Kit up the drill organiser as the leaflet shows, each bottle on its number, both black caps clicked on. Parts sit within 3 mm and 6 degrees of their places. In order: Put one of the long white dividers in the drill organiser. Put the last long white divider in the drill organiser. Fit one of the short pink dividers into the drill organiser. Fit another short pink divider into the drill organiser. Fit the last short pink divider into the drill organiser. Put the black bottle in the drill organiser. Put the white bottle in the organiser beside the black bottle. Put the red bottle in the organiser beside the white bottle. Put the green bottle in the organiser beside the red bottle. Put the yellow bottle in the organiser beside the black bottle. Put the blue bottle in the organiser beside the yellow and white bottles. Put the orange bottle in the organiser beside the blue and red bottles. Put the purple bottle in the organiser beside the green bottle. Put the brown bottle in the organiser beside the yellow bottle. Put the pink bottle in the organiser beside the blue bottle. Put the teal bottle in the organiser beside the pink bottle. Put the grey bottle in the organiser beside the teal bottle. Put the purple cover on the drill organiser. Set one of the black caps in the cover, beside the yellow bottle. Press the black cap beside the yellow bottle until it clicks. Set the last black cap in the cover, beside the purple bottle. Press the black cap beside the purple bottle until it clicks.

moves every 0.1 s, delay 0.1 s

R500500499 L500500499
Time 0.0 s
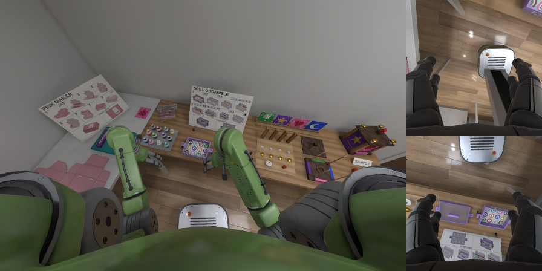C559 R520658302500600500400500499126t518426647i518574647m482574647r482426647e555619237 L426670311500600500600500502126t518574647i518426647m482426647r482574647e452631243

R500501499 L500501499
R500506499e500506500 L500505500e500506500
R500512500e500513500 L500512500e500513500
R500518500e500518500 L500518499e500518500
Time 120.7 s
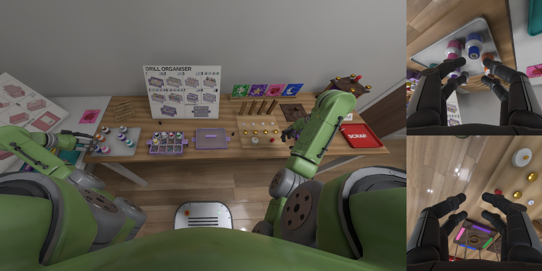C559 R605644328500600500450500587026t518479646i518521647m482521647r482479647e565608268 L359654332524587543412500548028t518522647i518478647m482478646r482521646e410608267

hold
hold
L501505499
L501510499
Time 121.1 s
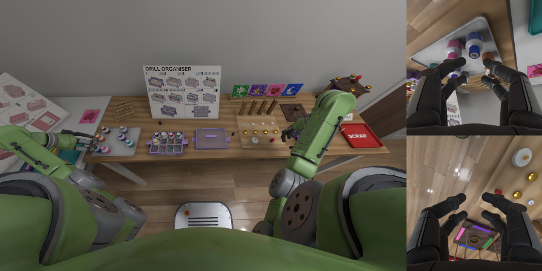C559 R605644328500600500450500587026t518479646i518521647m482521647r482479647e565608268 L359654332524587543412500548028t518522647i518478647m482478646r482521646e410608267

L501511499
L500508499
hold
hold
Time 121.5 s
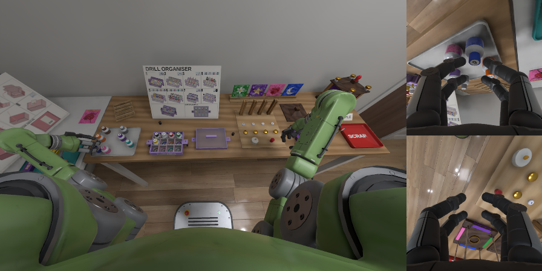C559 R605644328500600500450500587026t518479646i518521647m482521647r482479647e565608268 L359659332524587543412500548028t518522647i518478647m482478646r482521646e411610267

L501499499
hold
Lt500497500i500503500m500502500r500498500
L501500499t500495500i500505500m500505500r500496500
Lt500495500i500505500
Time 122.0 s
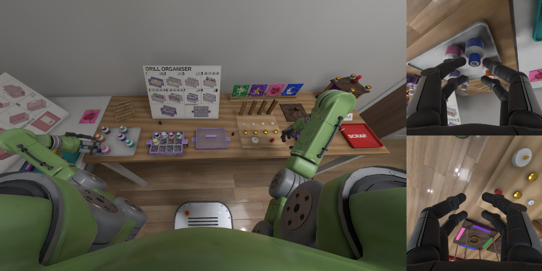C559 R605644328500600500450500587026t518479646i518521647m482521647r482479647e565608268 L359659332524587543412500548025t518520647i518479647m482479646r482521646e411611267

L501500499t500495500i500505500m500505500r500496500
Li500504500m500504500r500496500
Lt500490496i500515494m500514495r500486495
Lt500480490i500529485m500527486r500473486
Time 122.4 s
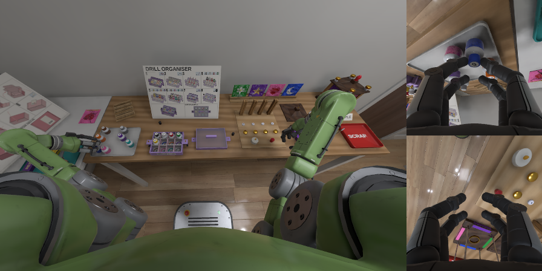C559 R605644328500600500450500587026t518479646i518521647m482521647r482479647e565608268 L359659332524587543412500548018t518516647i518483647m482485646r482516646e411611267

Lt500476487i500533481m500529483r500471483
Lt500480490i500528485m500517490r500484491
L500498499t500484492i500525488m500512494r500488494
L500491499500499500500t500485493i500524489r500489495
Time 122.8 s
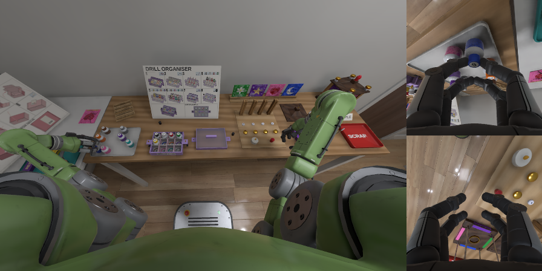C559 R605644328500600500450500587026t518479646i518521647m482521647r482479647e565608268 L359659332524587543412500548014t518515646i518484646m482495642r482505641e411611266

L502481501500498500500m500511495
L506472509500496500500m500511494
L511468520500494500500i500523489
L518475536500491500500
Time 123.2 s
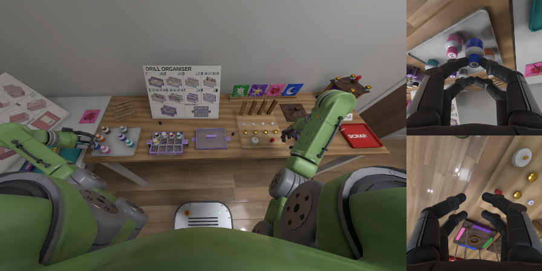C559 R605644328500600500450500587026t518479646i518521647m482521647r482479647e565608268 L361651335522587544410500544015t518515646i518484646m482495642r482506642e412608267

L525486549501489500500
L529493555501488500500
L532495554501487500500
L538490548501487500500
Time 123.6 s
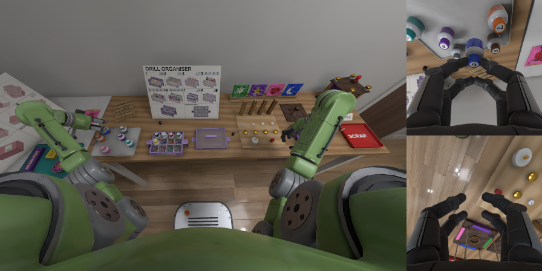C559 R605645328500600500450500587026t518479646i518521647m482521647r482479647e565608267 L371645356514587547404500529015t518515646i518484646m482495642r482506642e416607274

L545483539501487500500
L551474527500486500500
L554467515500486500500
L554465504501486500500e529497494
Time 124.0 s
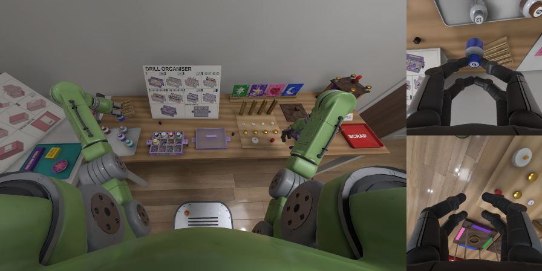C559 R605644328500600500450500587026t518479646i518521647m482521647r482479647e565608267 L390637372504587549400500509015t518515646i518484646m482495642r482506642e426606279

L554466496501486499500
L555471486500486499500
L555477478499486499500
L553486469499486499500
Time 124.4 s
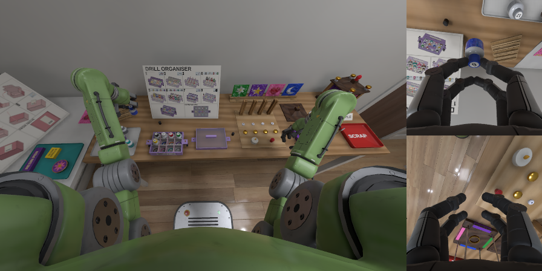C559 R605644328500600500450500587026t518479646i518521647m482521647r482479647e565607267 L413624369493586550401499487015t518515646i518484646m482495642r482506642e439604274

L551495462500486499500
L547505457499487499500
L542515456499488499500
L534531462499488499500
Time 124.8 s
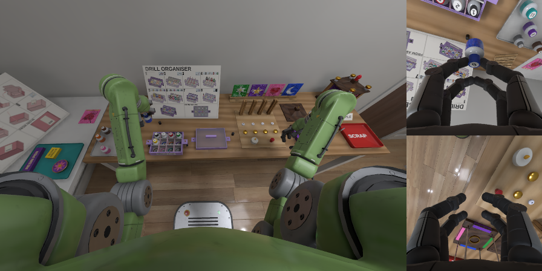C559 R605644328500600500450500587026t518479646i518521647m482521647r482479647e565607268 L434622353483586548406500467015t518515646i518484646m482495642r482506642e449611262

L526545471499488499500
L516551481498490500500
L508548490499492500500
L502538496499495499500
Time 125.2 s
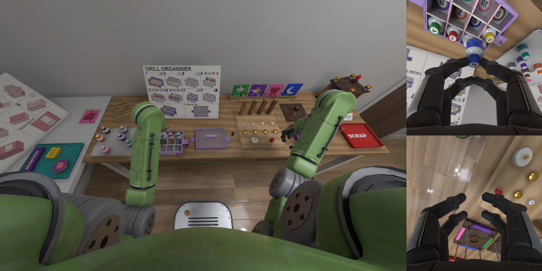C559 R605644329500600500450500587026t518479646i518521647m482521647r482479647e565607268 L444641343475586544412499452015t518515646i518484646m482495642r482506642e451618247

L500526498500498499500
L500513498500499500500
hold
hold
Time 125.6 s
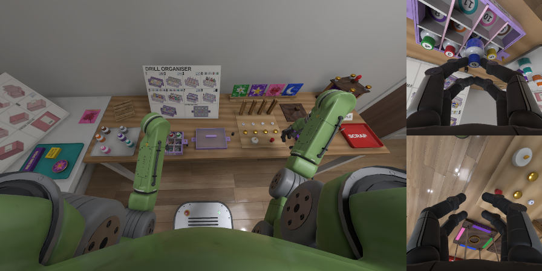C559 R605644328500600500450500587026t518479646i518521647m482521647r482479647e565607268 L445650342474587543414500448015t518515646i518484646m482495642r482506642e451622243

hold
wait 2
L499499499
L498499499
hold
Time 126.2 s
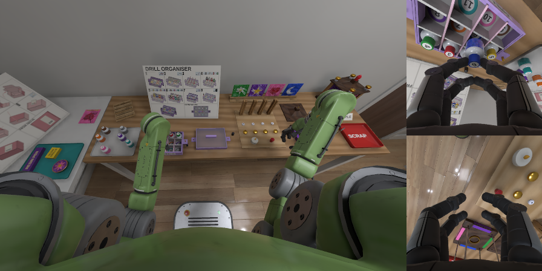C559 R605644328500600500450500587026t518479646i518521647m482521647r482479647e565607268 L445650342474587542414500448015t518515646i518484646m482495642r482506642e451622243

hold
hold
L500501499
L499502498
L499503498
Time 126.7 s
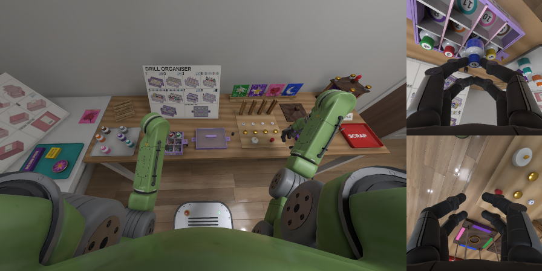C559 R605644328500600500450500587026t518479646i518521647m482521647r482479647e565607268 L444651342474587542414499449015t518515646i518484646m482495642r482506642e451622243

L499504499
L499505499
L500505499
L500505499
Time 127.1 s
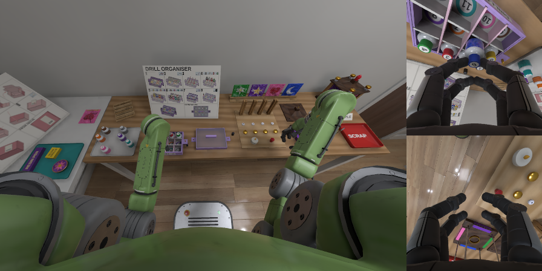C559 R605644328500600500450500587026t518479646i518521647m482521647r482479647e565607268 L444653342474587542414500449015t518515646i518484646m482495642r482506642e451622243

L499505499
L499505499
L500505499
L500505499
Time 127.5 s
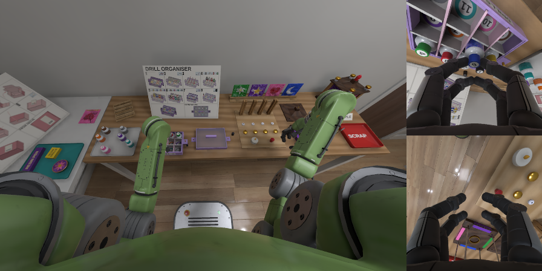C559 R605644328500600500450500587026t518479646i518521647m482521647r482479647e565607268 L444655342474587543414500448015t518515646i518484646m482495642r482506642e451623242

L499505499
L499505499
L500505499
L500505499
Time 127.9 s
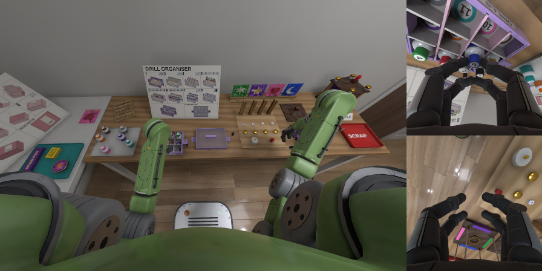C559 R605644328500600500450500587026t518479646i518521647m482521647r482479647e565607268 L444657342474587542414500448015t518515646i518484646m482495642r482506642e451624242

L500504499
L499503499
hold
hold
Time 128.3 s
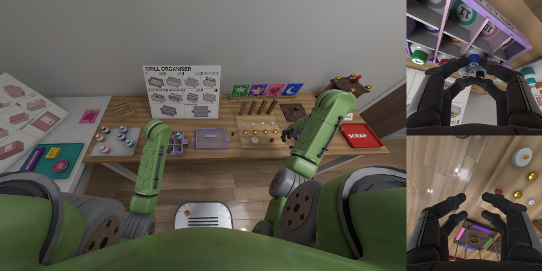C559 R605644328500600500450500587026t518479646i518521647m482521647r482479647e565607268 L444659342474587543414500449015t518515646i518484646m482495642r482506642e451624241

L500500499t500488495i500518492m500509496r500492496
L500499499t500496499i500506498m500503499r500497499
Lt500501500i500499500m500499500r500501500
Lt500501500i500499500m500499500r500501500
Lt500502500i500499500m500498500r500502500
Lt500502500i500498500m500498500r500502500
Lt500504500i500496500m500496500r500504500
Lt500503500m500497500r500503500
Li500498500m500492502r500507502
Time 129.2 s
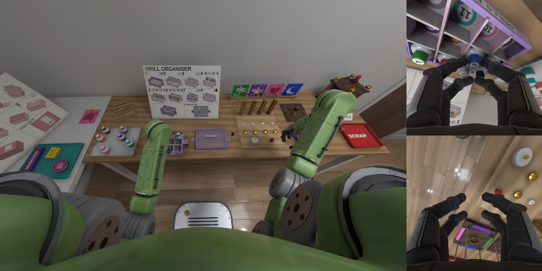C559 R605644328500600500450500587026t518479646i518521647m482521647r482479647e565607268 L444659342474587542414499449022t518519646i518481646m482491643r482509642e451624241

L499498500i500499500m500491503r500509503
L499492500m500491503r500509503
L497486502t500501500m500494502r500506502
L488487512m500496501r500504501
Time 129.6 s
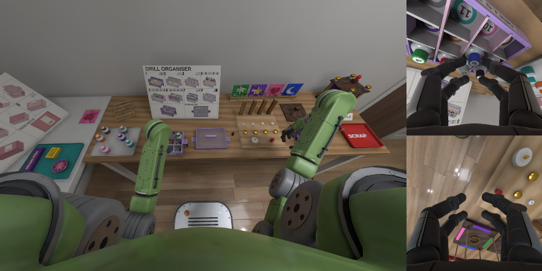C559 R605644328500600500450500587026t518479646i518521647m482521647r482479647e565607268 L444658342474587543414500449026t518521646i518479646m482482645r482518645e451624242

L477490524r500502501
L466494532
L458495534
L449496526
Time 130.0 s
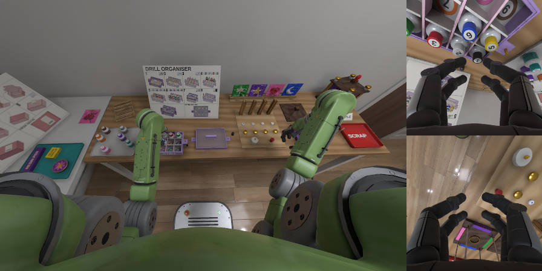C559 R605644328500600500450500587026t518479646i518521647m482521647r482479647e565607268 L435653351474587542414500449027t518522646i518479646m482479646r482521646e451623252

L443496514
L440497503
L440497496
L440498491
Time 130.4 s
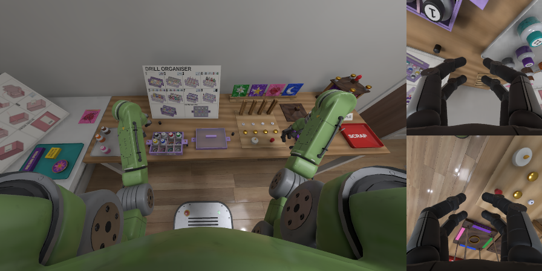C559 R605644328500600500450500587026t518479646i518521647m482521647r482479647e565607267 L412652359475587542414500449027t518522646i518479646m482479646r482521646e446622261

L440499489
L440499488500499501500
L441499488
L441499488
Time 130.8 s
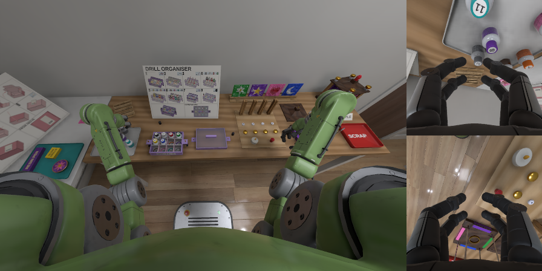C559 R605644328500600500450500587026t518479646i518521647m482521647r482479647e565607268 L386652355475587542414500449027t518522646i518479646m482479646r482521646e439621265

L442498489
L448499490
L458501491
L472506494
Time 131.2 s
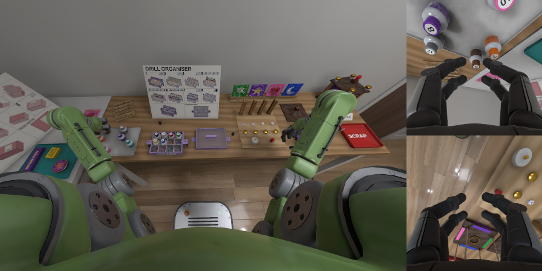C559 R605644328500600500450500587026t518479646i518521647m482521647r482479647e565607268 L362652351475587542414500448027t518522646i518479646m482479646r482522646e428618269

L485509496
L495506498
hold
L501499499
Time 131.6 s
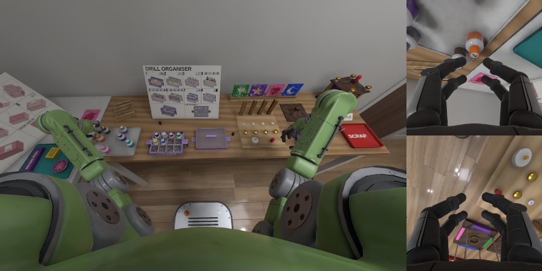C559 R605644328500600500450500587026t518479646i518521647m482521647r482479647e565607267 L354655349474587542414500448027t518522646i518479646m482479646r482522646e424618270

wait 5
L501499499
hold
hold
hold
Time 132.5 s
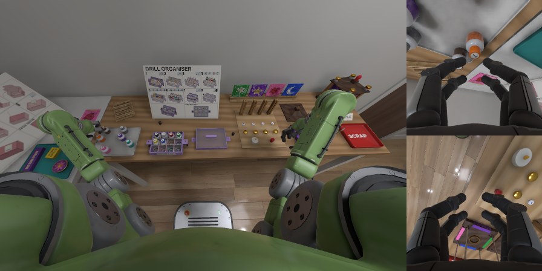C559 R605644328500600500450500587026t518479646i518521647m482521647r482479647e565607268 L354655349474587542415500448027t518522646i518479646m482479646r482522646e424618270

L500504498
L500509498
L500510499
L500507499
L501504499
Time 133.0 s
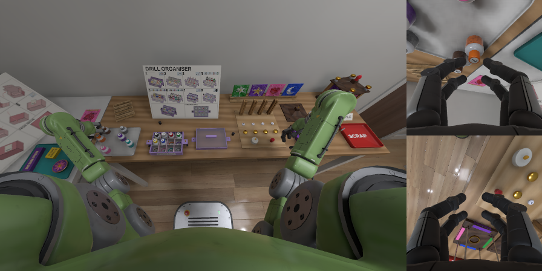C559 R605644328500600500450500587026t518479646i518521647m482521647r482479647e565607268 L354658349474587542415500448027t518522646i518479646m482479646r482522646e424619270

hold
hold
hold
Lt500495500i500504500m500504500r500495500
L500500500
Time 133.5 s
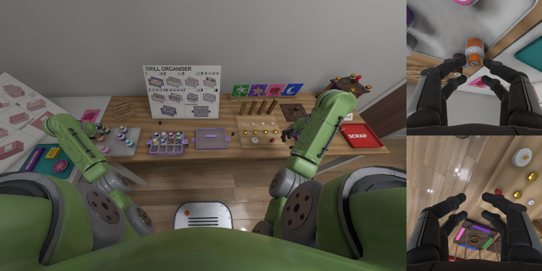C559 R605644328500600500450500587026t518479646i518521647m482521647r482479647e565607268 L354659349474587542415500448027t518522646i518479646m482479646r482521646e424620269

Lt500495500i500504500
Lt500496500i500504500m500504500r500496500
Lt500499500i500501500m500501500r500499500
Lt500489496i500516494m500514495r500485494
